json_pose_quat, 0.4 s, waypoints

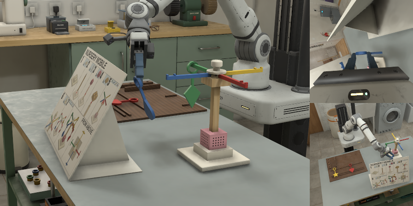R 716 310 1017, 31 67 -67, -28 -61 -74, 34. Base. Camera 1359 1547 1338, -47 -84 -27, -87 49 1
{"arm": {"position": [0.716, 0.310, 1.017], "rotation": [0.396, -0.894, 0.192, -0.086], "gripper": 0.034}, "base": [0.000, 0.000, 0.000]}

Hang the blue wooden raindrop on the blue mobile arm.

{"arm": {"position": [0.732, 0.424, 1.045], "rotation": [0.414, -0.866, 0.158, -0.233], "gripper": 0.024}}
